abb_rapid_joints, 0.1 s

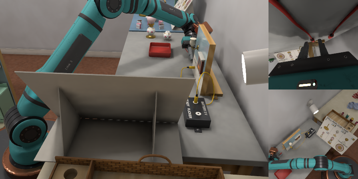R joints -41 39 74 -44 100 129, 796 430 22, 12 -81 -58, 99 14 0, 33. Camera 551 -657 515, -6 84 -54, 100 7 0
MoveAbsJ [-40.7,39.1,74.3,-44.5,99.8,128.5], vmax, fine, tool0;
g_MoveTo 33.1;

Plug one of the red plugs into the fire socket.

MoveAbsJ [-40.7,39.2,74.6,-44.4,99.3,128.9], vmax, fine, tool0;
